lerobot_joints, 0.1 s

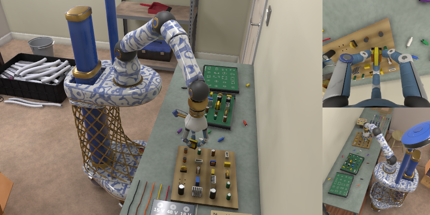R joints 29 46 -21 81 18 56 -98, 464 -370 106, 0 -1 -100, 72 69 0, 26, tips 0 -21 146, 19 11 146, -18 10 146. Torso joints 535. Base. Camera 520 -1237 940, -17 78 -61, 97 22 0
{"j1.pos": 29.2, "j2.pos": 45.7, "j3.pos": -20.9, "j4.pos": 80.9, "j5.pos": 17.6, "j6.pos": 56.2, "j7.pos": -97.6, "grip.pos": 19, "thumb_x.pos": 0.0, "thumb_y.pos": -21.0, "thumb_z.pos": 146.2, "index_x.pos": 18.9, "index_y.pos": 11.1, "index_z.pos": 146.2, "middle_x.pos": -17.8, "middle_y.pos": 10.2, "middle_z.pos": 145.7, "t1.pos": 535.5, "forward.pos": 0.0, "left.pos": 0.0, "turn_left.pos": 0.0}

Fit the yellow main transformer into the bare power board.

{"j1.pos": 20.5, "j2.pos": 41.7, "j3.pos": -24.0, "j4.pos": 89.7, "j5.pos": 19.9, "j6.pos": 52.9, "j7.pos": -88.7, "grip.pos": 8, "thumb_x.pos": 0.0, "thumb_y.pos": -12.2, "thumb_z.pos": 141.8, "index_x.pos": 7.1, "index_y.pos": 4.0, "index_z.pos": 140.2, "middle_x.pos": -7.2, "middle_y.pos": 4.0, "middle_z.pos": 140.6, "t1.pos": 536.1, "forward.pos": 0.1, "left.pos": 0.0, "turn_left.pos": 0.0}
